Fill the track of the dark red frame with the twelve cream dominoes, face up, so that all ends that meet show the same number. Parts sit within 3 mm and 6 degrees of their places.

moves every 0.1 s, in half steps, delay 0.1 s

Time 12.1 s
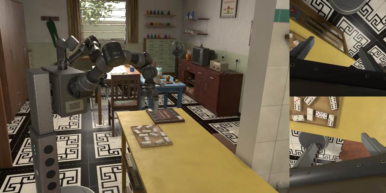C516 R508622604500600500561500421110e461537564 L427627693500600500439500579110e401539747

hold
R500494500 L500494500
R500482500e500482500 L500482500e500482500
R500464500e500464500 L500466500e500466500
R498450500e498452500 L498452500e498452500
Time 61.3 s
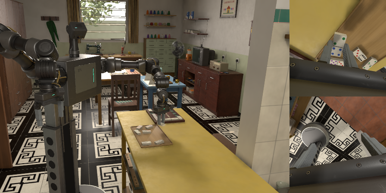C516 R401601501500600500459500409110e344516523 L531668666500600500429500430026e515575717

L483502604500406500500e481514607
L483500604500408500500e477510603
L483500602500408500500e469506600
L483500602500408502500e466506594
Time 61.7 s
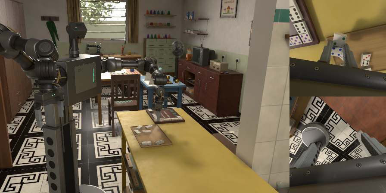C516 R401601501500600500458500409110e344516523 L528669687500600500487500401026e512576738

L483500604500406502500e462504593
L483500604500406500500
L483498602502408500500
L483500604502408500500
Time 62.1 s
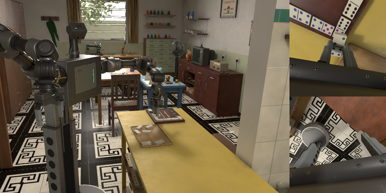C516 R401601501500600500458500409110e344517523 L524668709500600500551499414026e503577758

L483500604500406500500
L483500604500408500500
L485502604500408500500
L485510600500410502500
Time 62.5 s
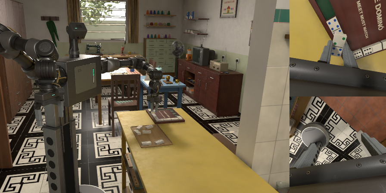C516 R401601501500600500458500409110e344517523 L521668730500600500593500464026e491578775

L484518594500416502500e445498550
L488522572500434500500
L493520549500456498500
L497514525502478500500
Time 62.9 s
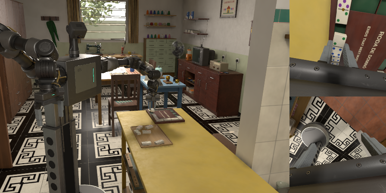C516 R401601501500600500458500409110e344516523 L518672747500600500599500517026e480578786

L499504508502492500500
hold
hold
L502512500
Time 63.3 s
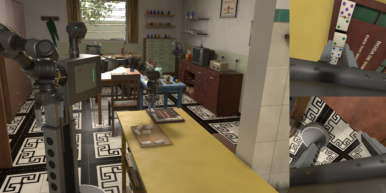C516 R401601501500600500458500409110e344516523 L518673749500600501597500523026e479579787

L502524500498502500500
L502528500
L500520500
L498514500
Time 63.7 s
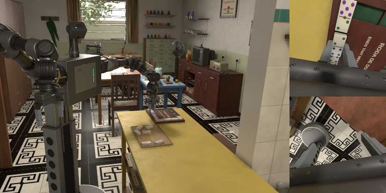C516 R401601501500600500458500409110e344516523 L519678749500600500597500522026e480580786

L498508500
L500504500
hold
hold
hold
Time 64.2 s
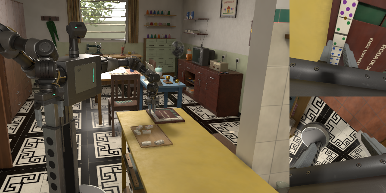C516 R401601501500600500458500409110e344516523 L519679749500600500598500522026e480581786

L500500500500500500512
hold
hold
hold
L500490500
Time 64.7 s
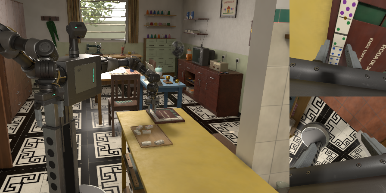C516 R401601501500600500458500409110e344516523 L519679749500600500598500522038e480581786

L500470500
L499456490500504500500
L495454472500512500500
L494462444502524500500
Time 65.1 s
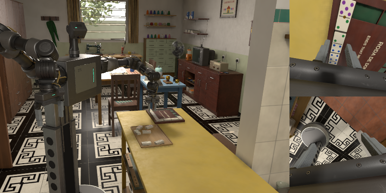C516 R401601501500600500458500409110e344516523 L519674749500600500598500521038e479579787

L492474412502538500500
L490488390500548500500e562494445
L487496383500552502500
L487498379500554502500
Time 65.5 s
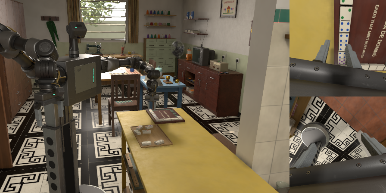C516 R401601501500600500458500409110e344516523 L517669733500600500600500497038e487578780

L485500377500554500500e573492410
L487500377498554500500e570486402
L489500377498554500500e567490392
L487508381500552500500e560488387
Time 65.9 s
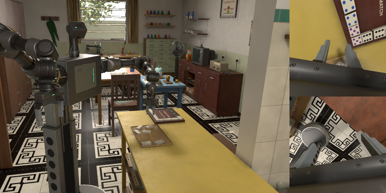C516 R401601501500600500458500409110e344516523 L514668708500600500592500460038e501576762

L487516383500550500500e551492380
L489524403500542500500
L492524428498532500500
L495518458498520500500
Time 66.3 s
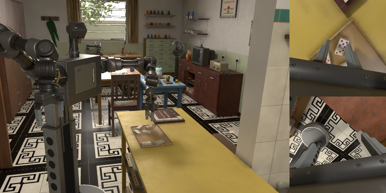C516 R401601501500600500458500409110e344516523 L511672685500600501572500431038e512576739

L498508484
hold
hold
hold
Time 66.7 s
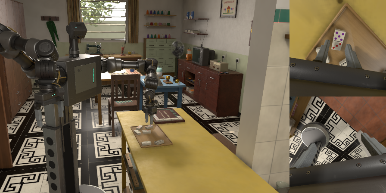C516 R401601501500600500459500409110e344516523 L511674679500600500566500425038e513578733

L500516500
L502530500
L500534500
L500526500500498500500
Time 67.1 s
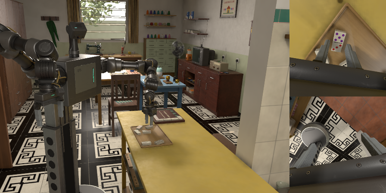C516 R401601501500600500458500409110e344516523 L511677679500600500566500425038e513580733

L500516500
L500508500
hold
hold
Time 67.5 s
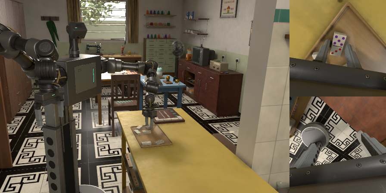C516 R401601501500600500458500409110e344516523 L511681679500600500567500425038e513582732

L500500500500500500462
hold
hold
hold
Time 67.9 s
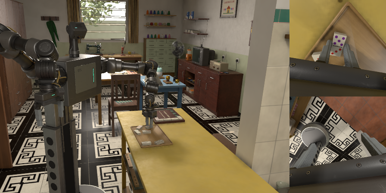C516 R401601501500600500458500409110e344516523 L511681679500600500567500425027e513583732

hold
hold
L500482502
L500462504500498500500
L502452518500486500500
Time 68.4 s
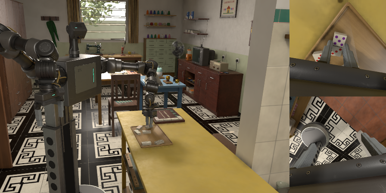C516 R401601501500600500458500409110e344516523 L511679679500600500567500425026e513582732

L506454538500468500500
L510460569500444500500e480472573
L515470597500422500500e466476596
L516484613500408500500
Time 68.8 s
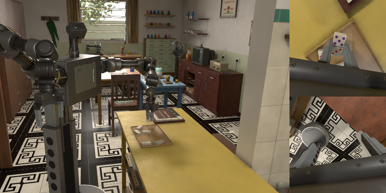C516 R401601501500600500458500409110e344516523 L512670689500600500585500447026e511576741

L517494619500404502500
L519498619500404500500
L519500619500402500500
L517500615502404500500
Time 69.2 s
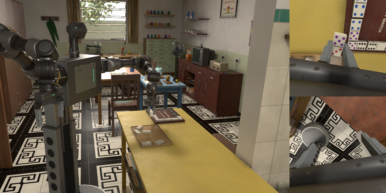C516 R401601501500600500458500409110e344516523 L516668713500600499599500513026e500575763

L517500617502404500500
L519500617500404500500
L517500619500402500500e440498561
L517500617500404500500e445498550
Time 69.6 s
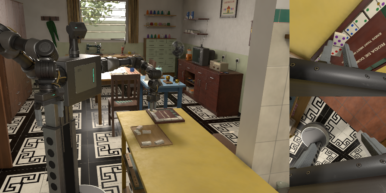C516 R401601501500600500458500409110e344516523 L520669737500600499568501573026e487577780

L519500617502404500500e448500540
L518510615502406500500e457504533
L516518607502412500500
L513522583500430500500
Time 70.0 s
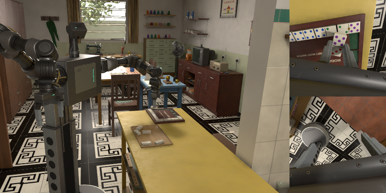C516 R401601501500600500458500409110e344516523 L524670761500600500507500600026e477577788

L508520555500454500500
L505512528502476498500
hold
hold
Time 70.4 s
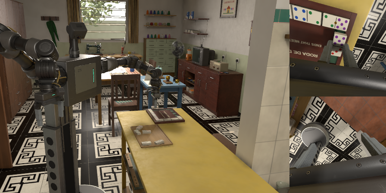C516 R401601501500600500458500409110e344516523 L525673771500600500477500597026e474578790

hold
hold
hold
L502512500
L502524500
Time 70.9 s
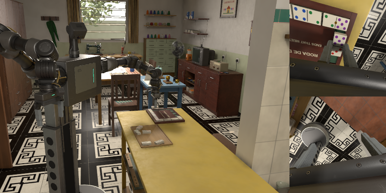C516 R401601501500600500458500409110e344516523 L525673771500600500478500597026e474578791

L500528500
L498522500
L500514500498500500500
L500510500
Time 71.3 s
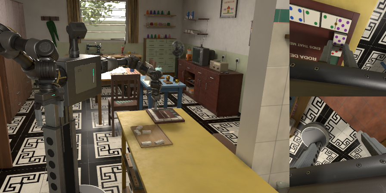C516 R401601501500600500458500409110e344516523 L526678771500600500478500597026e476579789

hold
hold
hold
L500500500500500500512
hold
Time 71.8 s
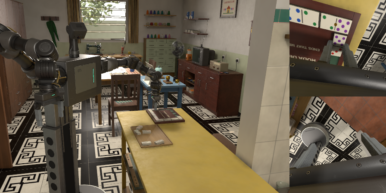C516 R401601501500600500458500409110e344516523 L526679771500600500478500597026e476579789

hold
hold
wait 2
L500490500
L500472500
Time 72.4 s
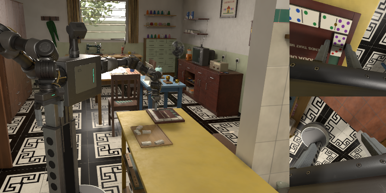C516 R401601501500600500458500409110e344516523 L526679771500600500478500597038e476579789

L497456490500508500500
L489454473500518500500
L480462444500538500500
L470476413500558502500
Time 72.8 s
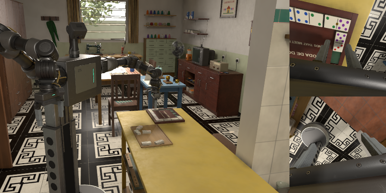C516 R401601501500600500458500409110e344516523 L525672769500600500483501599038e474578791

L466488391500572502500
L463496379500578500500e539494474
L460498376500580500500e548490463
L459498378500582500500
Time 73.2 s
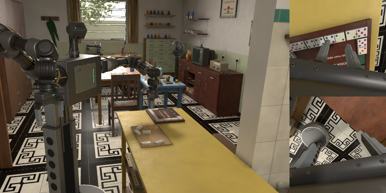C516 R401601501500600500458500409110e344516523 L518669748500600500530500595038e478577787

L458500376500582500500
L459500378500580502500
L461500378500582502500
L461500378498582502500e574496403
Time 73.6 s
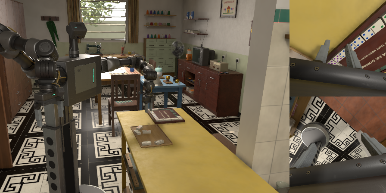C516 R401601501500600500458500409110e344516523 L509668723500600500578499563038e492576775

L458502376498582500500
L459502378498580500500e567494378
L459508380500580500500e562492365
L463516383500576500500e551498362
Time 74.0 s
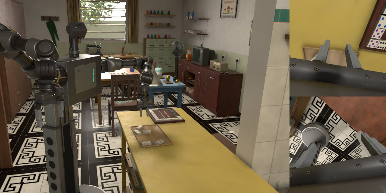C516 R401601501500600500458500409110e344516523 L501669698500600500600500509038e506576753

L467522399500566500500
L474524426498548502500
L485516457498528500500
L494508485498512500500
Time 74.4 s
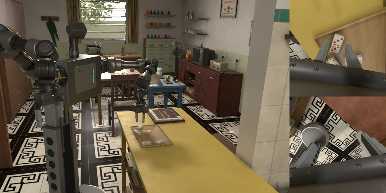C516 R401601501500600500458500409110e344516523 L494673677500600500593500464038e514577728

hold
L500500500500500500500
hold
hold
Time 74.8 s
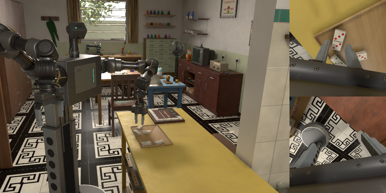C516 R401601501500600500459500409110e344516523 L493674675500600500591500458038e514578725

L500516500
L500532502
L500534502
L500526500
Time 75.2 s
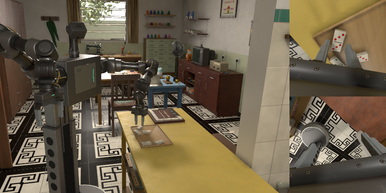C516 R401601501500600500458500409110e344516523 L493677675500600500591500459038e514581725

L500516500
L498510500
hold
hold
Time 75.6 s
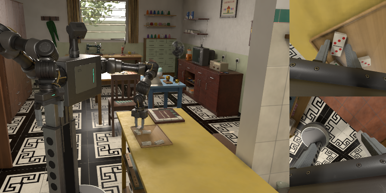C516 R401601501500600500458500409110e344516523 L493681675500600500591500459038e514584725

L502500500500500500462
hold
hold
hold
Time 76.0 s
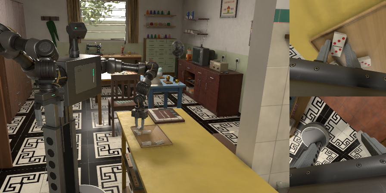C516 R401601501500600500458500409110e344516523 L493681675500600500591500459028e514584725

hold
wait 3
L500480500
L500460504
L508452517500504500500
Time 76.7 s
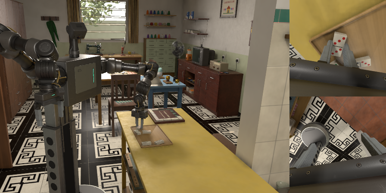C516 R401601501500600500458500409110e344516523 L493680675500600500591500459026e514583725

L516456538500510500500e493458545
L529462567500518500500
L542470592500524500500
L550482609500528500500
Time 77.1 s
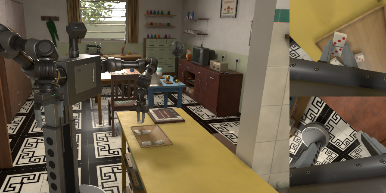C516 R401601501500600500458500409110e344516523 L497671682500600500588500452026e513575734

L553492613500530500500
L553500615500530500500e445492607
L552500611500530500500
L552500609500530500500
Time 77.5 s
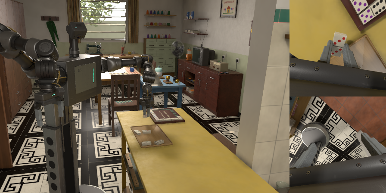C516 R401601501500600500458500409110e344516523 L507669705500600500576500435026e503573759

L553500613502530498500
L553500613502530498500
L553500615502530500500
L552500611500530500500
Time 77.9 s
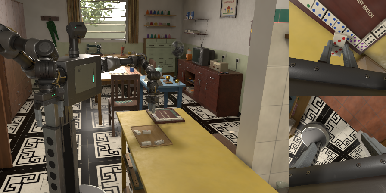C516 R401601501500600500458500409110e344516523 L518669728500600500561500421026e492573775

L555500613500532498500
L555500613500532498500
Re500502500 L553500613502530498500e487496511
L550508607502528500500
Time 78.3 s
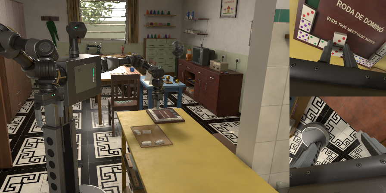C516 R401601501500600500458500409110e344516523 L529669751500600499543499410026e484574783

L549516599502528500500
L539522578502522500500
L528522555502516498500
L513514527
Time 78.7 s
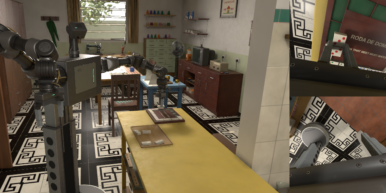C516 R401601501500600500459500409110e344516523 L539671771499600499526500403026e486575781

hold
hold
hold
hold
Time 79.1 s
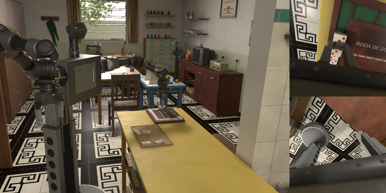C516 R401601501500600500458500409110e344516523 L541673775500600500523500403026e486576781

hold
L500514498
L500526498500502500500
L500528500
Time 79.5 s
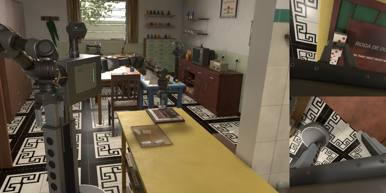C516 R401601501500600500458500409110e344516523 L541674774500600500523500403026e487576780

L500520500
L500514500
L498510500
hold
